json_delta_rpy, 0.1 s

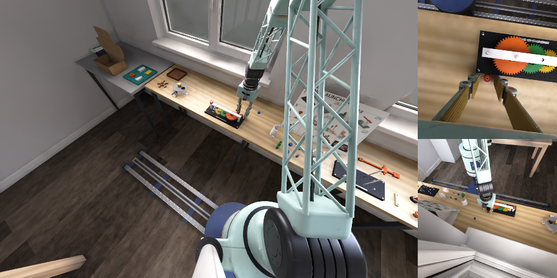R 787 0 27, 0 0 -100, 53 85 0, 44. Base. Camera 49 214 804, 54 3 -84, 5 -100 0

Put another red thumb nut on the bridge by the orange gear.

{"arm": {"position": {"x": -0.1, "y": 0.0, "z": -0.8}, "grip": 0.02}}
